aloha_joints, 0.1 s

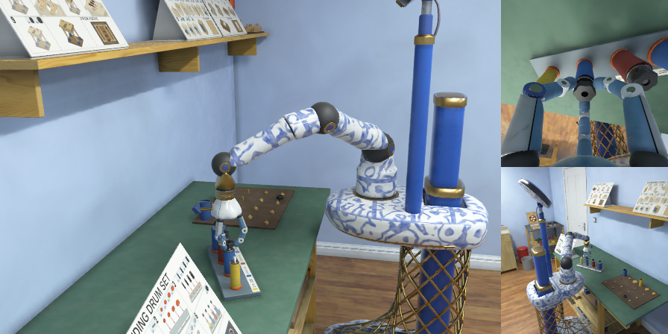R joints -62 59 -37 69 36 64 126, 490 397 121, 0 0 -100, -22 -98 0, 30, tips 0 -22 146, 19 12 146, -21 13 146. Torso joints 533. Base. Camera 43 1728 772, 26 -93 -28, -97 -26 -3
[-1.086, 1.032, -0.652, 1.196, 0.622, 1.112, 2.198, 0.21, 0.000, -0.022, 0.146, 0.019, 0.012, 0.146, -0.021, 0.013, 0.146, 0.533, 0.000, 0.000, 0.000]

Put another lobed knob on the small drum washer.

[-1.058, 1.014, -0.592, 1.197, 0.564, 1.095, 1.940, 0.28, 0.000, -0.027, 0.146, 0.024, 0.015, 0.146, -0.025, 0.015, 0.146, 0.533, 0.000, 0.000, 0.000]
